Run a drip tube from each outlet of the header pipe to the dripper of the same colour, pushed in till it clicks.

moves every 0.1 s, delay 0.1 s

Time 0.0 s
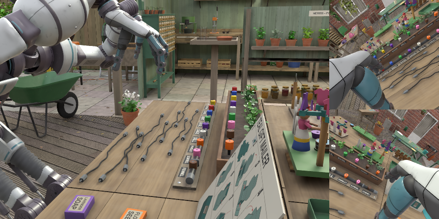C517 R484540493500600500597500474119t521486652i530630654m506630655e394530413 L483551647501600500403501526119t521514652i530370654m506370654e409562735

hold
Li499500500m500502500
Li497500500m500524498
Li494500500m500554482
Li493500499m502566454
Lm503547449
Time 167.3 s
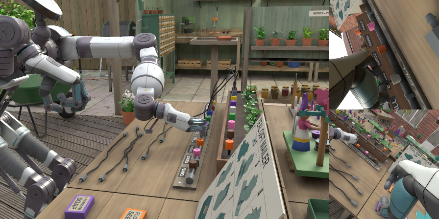C517 R436568464500600500600500497009t524537633i526580635m508554593e299538454 L542606554589520542457500590000t525456633i528430636m509444579e477542657

L495502501t503477487i504524483
L496502501t504474485i506526481
L498503500t505472483i507528478
L500504500t505472482
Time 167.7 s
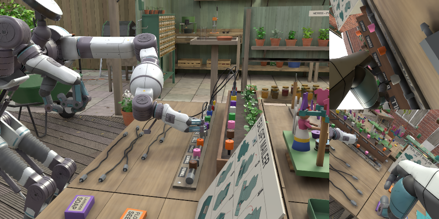C517 R436568463500600500600500497009t524537633i526580635m508554593e299538454 L541607554589520542457500590000t524456634i527429637m509444579e477543657

L502505500
L502505500
L501505500
L500506500
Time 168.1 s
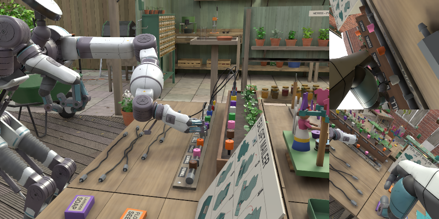C517 R436568464500600500600500497009t524537633i526580635m508554593e299538454 L541608554589520542457500590000t524456634i527429636m509444579e477544657

L500506500e500501499
Le500500499
hold
hold
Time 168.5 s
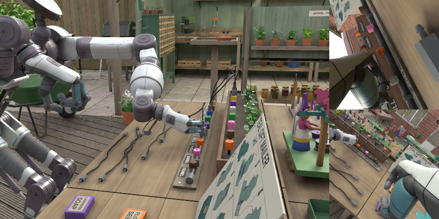C517 R436568464500600500600500497009t524537633i526580635m508554593e299538454 L541608554589520542457500590000t524456634i527429636m509444579e477543657

hold
hold
L500504501t503481489i505520486
L500503501t501495498i501505497
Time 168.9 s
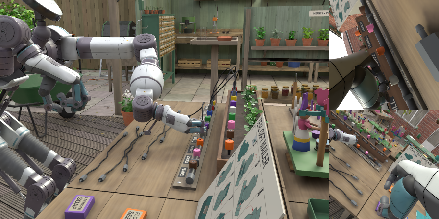C517 R436568464500600500600500497009t524537633i526580635m508554593e299538454 L541608554589520542457500590000t524456634i527429636m509444579e477543656

L500502501t500501500i500499500
L500500501
L501494502t500502500
L502488501i500499500
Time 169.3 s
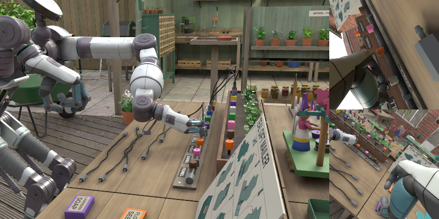C517 R436568463500600500600500497009t524537633i526580635m508554593e299538454 L541608554589520542457500590000t524457634i527428637m509444579e477543657

L503486501t500504500i499496500e500489502
L504488501t500506500i499493499m500501505
L503493501t500504500i499495499m500500507
Lt500501499i500498499m500500507
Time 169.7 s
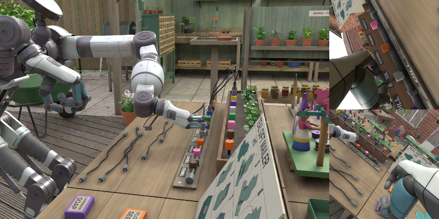C517 R436568463500600500600500497009t524537633i526580635m508554593e299538454 L542603555589520542457500590007t524461634i526423636m509445581e477539658

Lm500500507
Lt500496500i500502500m499501508
Lt500494500i500505500
Lt500495500m500500503
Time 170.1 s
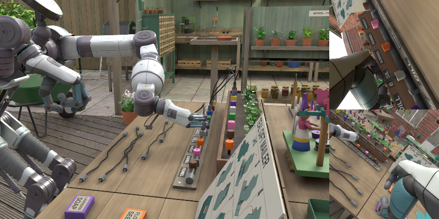C517 R436568463500600500600500497009t524537633i526580635m508554593e299538454 L542603555589520542457500590005t524460633i526423636m508446591e477539658

Li501505500
Lt500498500i501505500
Lt500498500i501505500
Lt500497500i500505500
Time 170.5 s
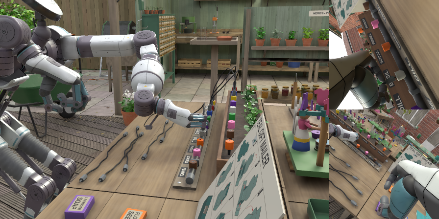C517 R436568463500600500600500497009t524537633i526580635m508554593e299538454 L542603555589520542457500590000t524456633i527429636m509446593e477539658

Lt500496500i500505500
Lt500496500i500505499
L500503500t500495499i501506498
L501506501t501499499i501502499
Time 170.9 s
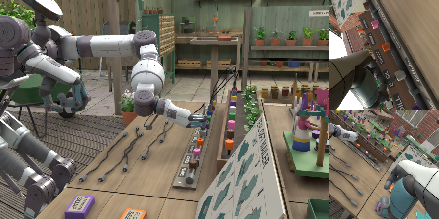C517 R436568463500600500600500497009t524537633i526580635m508554593e299538454 L542603555589520542457500590000t524453634i527433637m509446593e477540658

L501509501t502489494i502511493m500500498
L501512501t504479487i505521486m500501496
L501514501t506470480i507528478
L501516502i506527480m500500496
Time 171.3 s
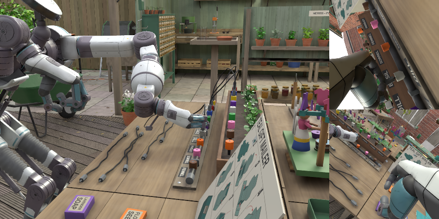C517 R436567464500600500600500497009t524537633i526580635m508554593e299538454 L543603555589520542457501590000t524450633i528435635m509446590e477541658

L501517502t505474482m500500496
L501515502m500500496
Lm500500496
Lm500500496
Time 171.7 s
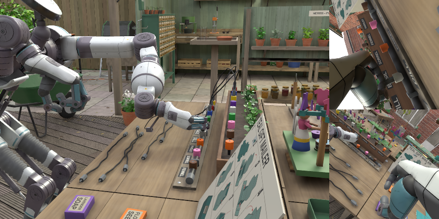C517 R435567463500600500600500497009t524537633i526580635m508554593e299538454 L543605554589520542457501590000t524449632i528434635m509446585e477542658

Lm500500496
Lm500500496
Lm500499497
hold
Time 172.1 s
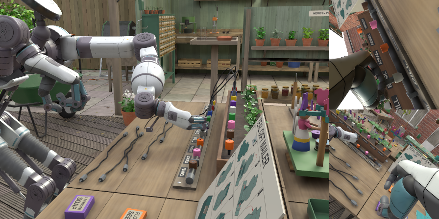C517 R435567464500600500600500497009t524537633i526580635m508554593e299538454 L543605554589520542457501590000t524449632i528434635m509446580e477542658

Lm500498499
hold
hold
L500507502t505476483i506526481e500499500
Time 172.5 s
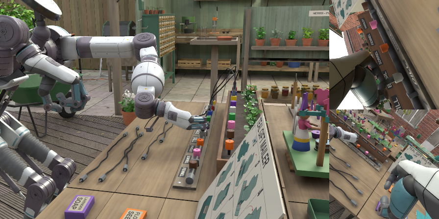C517 R436567464500600500600500497009t524537633i526580635m508554593e299538454 L543605554589520542457501590000t524449632i528434635m509444579e477542658

L500501501t503486490i503515489m500501504e500495498
L500500500501500500500t501503499i500497498m500502509e499495498
R501500501 L499500500t500513502i498487500m500499510
R505500507 L493500498t500515501i497485501m500501509
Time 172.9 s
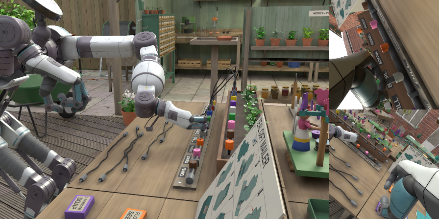C517 R436568464500600500600500497009t524537633i526580635m508554593e299538454 L543604554588521542457500590000t524451632i528432634m509446585e477541658

R510502516500499500500 L484498495t500513501i498488501m499500506
R520503530499498500500 L469492491t500505500i499496501e499494492
R528503542499497500500 L456486492t500500501i500501500e499491492
R534503550499496500500 L451477501499498502500t500498500e499484498
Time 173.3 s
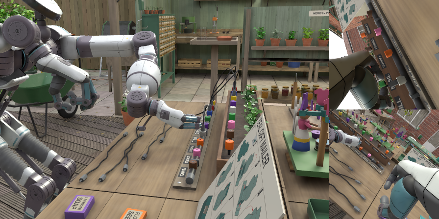C517 R442569473500600499600500498009t524537633i526580635m508554593e304538452 L533602551589520542457500590012t524465633i526419635m508445592e476540656

R536503553499496500500 L454469514498496505500e500480510
R536504555498496500500 L467460526496495508500e501476524
R536504555498495500500 L481457536496493510500e502476537
R537504555498495500500e563510497 L491460545495492510500e501479544
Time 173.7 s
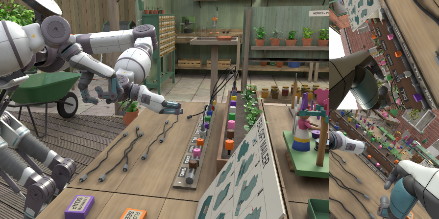C517 R456570496500600497600500504009t524537633i526580635m508554593e326542448 L516588558585530544453500588009t524463633i526421635m508445593e476532660

R537505554498495500500 L495469552494492511500e499485552
R536505554498494499500 L497477557493492511500e497488559
R536507554498494499500 L496484560493492512500e495497561
R536506554498494499500e565508513 L497486560492491513500e492499562
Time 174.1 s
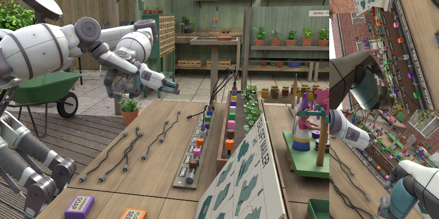C517 R473572522501600494599500514009t524537633i526580635m508554593e361548450 L512576583572549549444501583009t524463633i526421635m508445593e475525689

R536507554498493500500e564505517 L497489560492490513500e489501562
R536507554498493499500e561504520 L497489560491490513500e484500562
R535510554498494499500e561508524 L496494561490490513500e482505564
R535509553498494499500e558506527 L497491560489490512500e476505564
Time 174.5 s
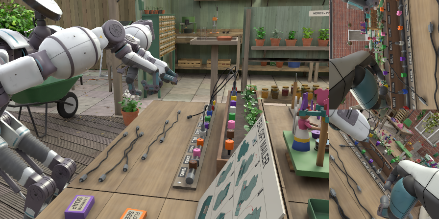C517 R486575543501600492598501522009t524537633i526580635m508554593e382549457 L509573605557565550434500575009t524463633i526421635m508445593e470525709

R536509553498494499500e556505530 L497492561489491512500e472506564
R535511553498494499500e553506532 L497493561489491512500e468507563
R535512554498494499500e550506534 L497494560489490512500e464509561
R535514553498494499500e547506537 L497494560488490511500e459509559
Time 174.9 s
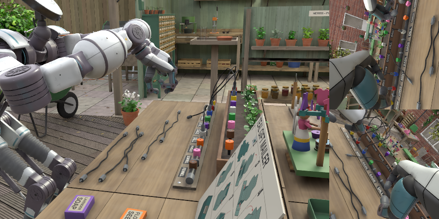C517 R503580569503599489595501531009t524537633i526580635m508554593e412552474 L506571634536583542424500565009t524463633i526421635m508445593e453529742

R535515552499494498500e543506538 L497495561488491511500e454509558
R534518552499494498500 L496496561488491510500e450510555
R534519551499495498500 L496496561488491509500e447511552
R534522550499495498500 L496496561488492508500e444512547
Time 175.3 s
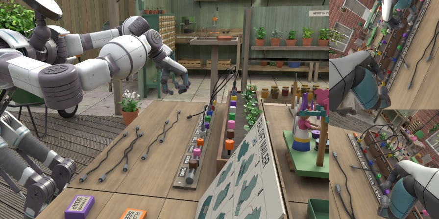C517 R517587591505599487592501539009t524537633i526580635m508554593e429555492 L503569659519594529416500554009t524463633i526421635m508445593e432533765

R533526549499496499500 L496497562488492508500e443512542
R531531546499496499500 L496497562488492508500e442511537
R529535543499497498500 L496498562489493507500
R523537533499498498500 L496498562490494506500
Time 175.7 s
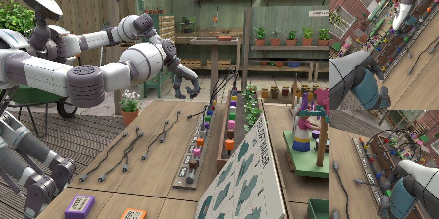C517 R530600612506599485590501544009t524537633i526580635m508554593e441560512 L499569685507599514411500545009t524463633i526421635m508445593e407538781

R517535524 L495498561491494505500
R511526514 L495498554492495504500
R506517507 L496498544494496502500
R503508501 L497499531497497502500
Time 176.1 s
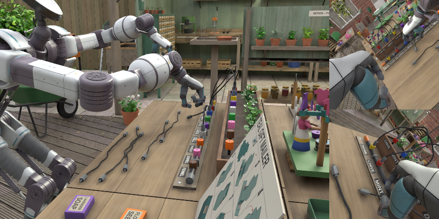C517 R535610620507599485589501545009t524537633i526580635m508554593e444565520 L497568706501600502408500539009t524463633i526421635m508445593e390541787

R501503500 L499500519
L500500508499500501500
hold
hold
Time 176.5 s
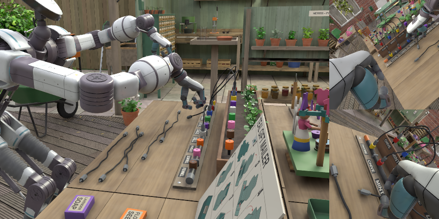C517 R535612620508599485589500545009t524537633i526580635m508554593e444567520 L496568713500600499407500537009t524463633i526421635m508445593e383542788

hold
R497505504500498500500
R495511509500496500500e500503501
R493518514500493500500e500506503
R492521516500491500500
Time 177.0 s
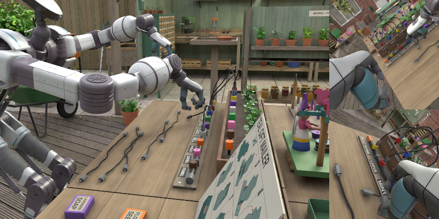C517 R534614622508599485588500548009t524537633i526580635m508554593e444568520 L496568713500600500407500537009t524463633i526421635m508445593e383542788

R492523513500493500500
R495521508501496500500
R498516504
R500510501
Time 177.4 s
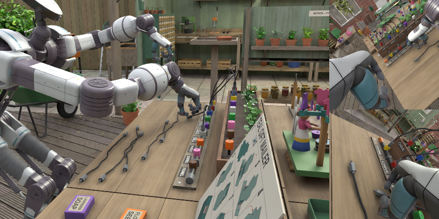C517 R531624628509599486583500556009t524537633i526580635m508554593e444574522 L496568713500600500407500537009t524463633i526421635m508445593e383542788

R500504500500500500500
hold
Ri500499500
Rt500503500i500495500
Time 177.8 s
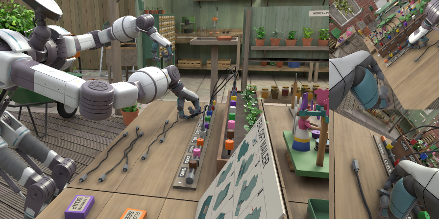C517 R531625628510599486583500557009t524538633i526580635m508554593e443574522 L496568713500600500407500537009t524463633i526421635m508445593e383542788

hold
Rt500503500i501495500
Rt500503500i501495500
Ri501495500
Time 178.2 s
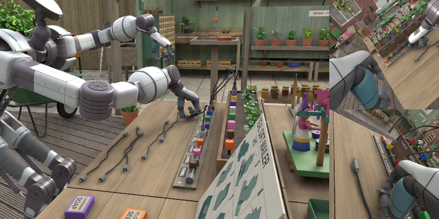C517 R531626628509599486583500556004t524540633i527574635m508554593e443574522 L496568713500600500407500537009t524463633i526421635m508445593e383542788

Rt500503498i500496498m500500499
Rt502514493i503487492m500500497
Rt504524486i505478485m500499496
Rt504526485i505477484m500500496
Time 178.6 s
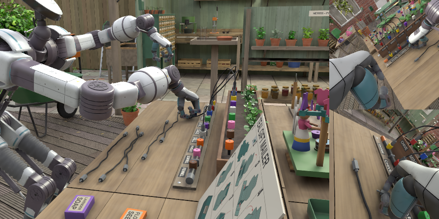C517 R531625628509599486583500556000t525543632i528571634m508554590e443574522 L496568713500600500407500537009t524463633i526421635m508445593e383542788

Rt504527484i505474483m500500496
R500497500i506474483m501500496
R501494500m501500496
R501489500m500500496
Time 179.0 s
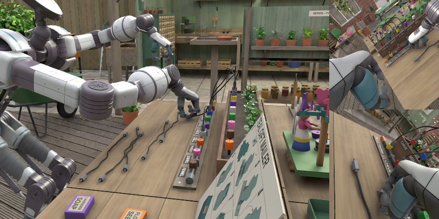C517 R531625628509599486583500556000t525543633i527570635m509554586e443574522 L496568713500600500407500537009t524463633i526421635m508445593e383542788

R500486500e502489498
R500484500t504527483m500500496
R500485500
R500489500
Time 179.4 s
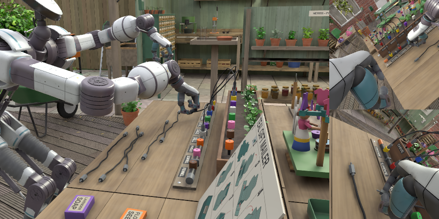C517 R531619628510599486583500556000t525544633i527570636m509554581e444570522 L496568713500600500407500537009t524463633i526421635m508445593e383542788

R500492500i506474481m500501498
hold
hold
hold
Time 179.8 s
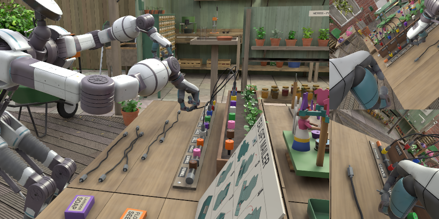C517 R531616628510599486583500556000t525544633i527570636m509555579e445569522 L496568713500600500407500537009t524463633i526421635m508445593e383542788

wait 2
R500494496
R500486492499500500500
R499474486496498497500
R498466482492496494500
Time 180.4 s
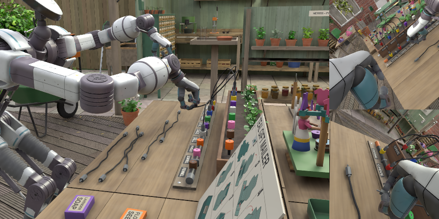C517 R531612625510598485582500557000t525544633i527570636m509555579e444567521 L496568713500600500407500537009t524463633i526421635m508445593e383542788

R498463479487495491500e500468489
R498466480483495489500e499466489
R498469481482494487500e498469490
R498472481481493486500
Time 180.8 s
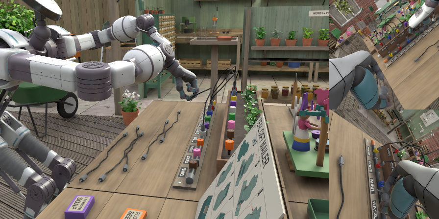C517 R531597616527591468578499563000t525544633i527570636m509555579e444556515 L496568713500600500407500537009t524463633i526421635m508445593e383542788

R497475480481493486500
R497478480482493485500
R498480477483494484500
R499483475483494484500e489484481
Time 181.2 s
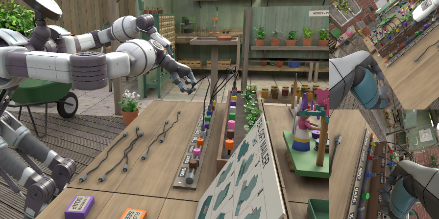C517 R532584605552568449570500571000t525544633i527570636m509555579e441545508 L496568713500600500407500537009t524463633i526421635m508445593e383542789

R501488472483493484500e487488480
R505492469484493484500e485494478
R513496468485494484500e485501479
R522500468486494484500e488505484
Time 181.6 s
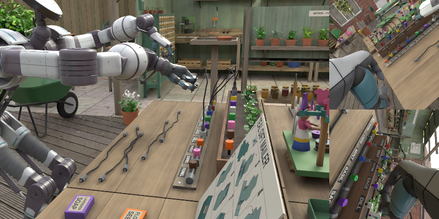C517 R535579592571540442563501578000t525544633i527570636m509555579e435542499 L496568713500600500407500537009t524463633i526421635m508445593e383542789

R533501471488495486500e491506488
R540503472491496490500e495508493
R546502474496498494500e500505500
R548504475499499498500e504504505
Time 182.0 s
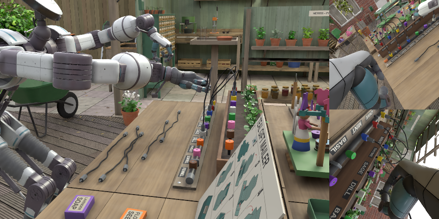C517 R552579580579521442559501581000t525544633i527570636m509555579e433544496 L496568713500600500407500537009t524463633i526421635m508445593e383542788

R547505478e506504508 L500500500
R543510480e507506510
R535513484e507508510
R526514488
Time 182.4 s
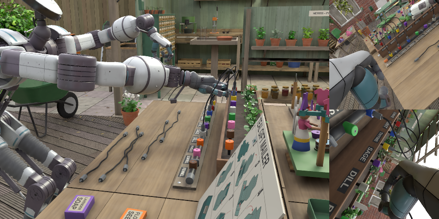C517 R570582572579520442559501581000t525544633i527570636m509555579e436546500 L496568713500600500407500537009t524463633i526421635m508445593e383542789

R515514494
R507510497
R502506499
hold
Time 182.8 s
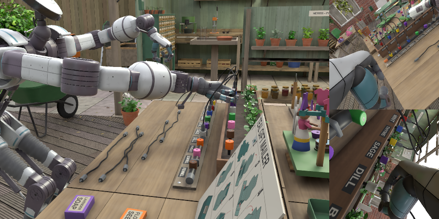C517 R575587570579520443558501581000t525544633i527570636m509555579e437550502 L496568713500600500407500537009t524463633i526421635m508445593e383542789

hold
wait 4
R499500501
R498500502
R498502502
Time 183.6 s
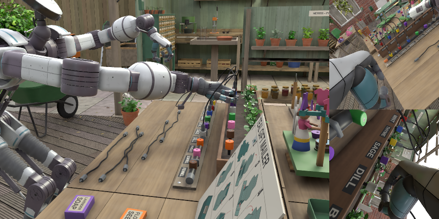C517 R574587571579521443558501581000t525544633i527570636m509555579e437550502 L496568713500600500407500537009t524463633i526421635m508445593e383542789

R499503501
R500504500
R499503500
R496502500
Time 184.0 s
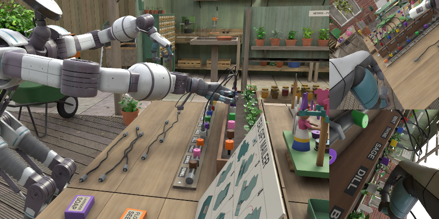C517 R574588571579521443558501581000t525544633i527570636m509555579e437550502 L496568713500600500407500537009t524463633i526421635m508445593e383542789

R494502501
R494502501
R496501500
R497502500
